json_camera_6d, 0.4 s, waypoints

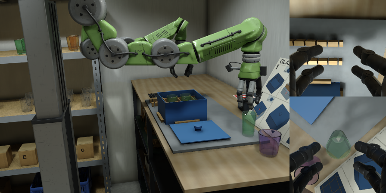R 380 21 1026, 5 96 26, 60 -24 77, 52, tips 19 -34 146, 18 34 146, -18 34 146, -18 -34 147. L 197 -120 1528, 5 96 26, 99 -9 12, 46, tips 19 31 146, 18 -31 146, -18 -31 146, -18 32 147. Base. Camera 452, -5 -96 -26
{"right": {"position": [0.380, 0.021, 1.026], "rotation": [-0.801, -0.116, 0.587, 0.596, -0.241, 0.766], "gripper": 0.052, "thumb": [0.019, -0.034, 0.146], "index": [0.018, 0.034, 0.146], "middle": [-0.018, 0.034, 0.146], "ring": [-0.018, -0.034, 0.147]}, "left": {"position": [0.197, -0.120, 1.528], "rotation": [-0.141, -0.254, 0.957, 0.989, -0.087, 0.123], "gripper": 0.046, "thumb": [0.019, 0.031, 0.146], "index": [0.018, -0.031, 0.146], "middle": [-0.018, -0.031, 0.146], "ring": [-0.018, 0.032, 0.147]}, "base": [0.000, 0.000, 0.000]}

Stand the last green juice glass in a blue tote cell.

{"right": {"position": [0.383, 0.050, 1.035], "rotation": [-0.796, -0.124, 0.592, 0.603, -0.245, 0.760], "gripper": 0.049, "thumb": [0.019, -0.031, 0.146], "index": [0.018, 0.032, 0.146], "middle": [-0.018, 0.031, 0.146], "ring": [-0.018, -0.031, 0.147]}, "left": {"position": [0.197, -0.120, 1.528], "rotation": [-0.141, -0.255, 0.957, 0.989, -0.086, 0.123], "gripper": 0.047, "thumb": [0.019, 0.031, 0.146], "index": [0.018, -0.031, 0.146], "middle": [-0.018, -0.032, 0.146], "ring": [-0.018, 0.032, 0.147]}, "base": [0.000, 0.000, 0.000]}
